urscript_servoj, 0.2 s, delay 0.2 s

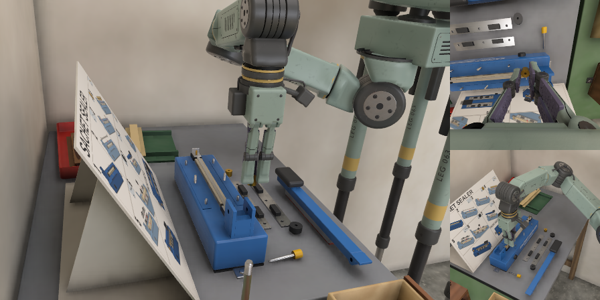R joints 42 104 -70 110 -68 103 -90, 635 120 906, -1 0 -100, 29 96 0, 14. Torso joints 540. Base. Camera 986 619 1201, -47 -79 -40, -87 48 7
servoj([0.7253, 1.8232, -1.2258, 1.9209, -1.1948, 1.7962, -1.5676])
rq_move(225)
set_torso([0.540])
set_base([0.000, 0.000, 0.0000])

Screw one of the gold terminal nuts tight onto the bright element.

servoj([0.7349, 1.8177, -1.2509, 1.8641, -1.2325, 1.7968, -2.4758])
rq_move(232)
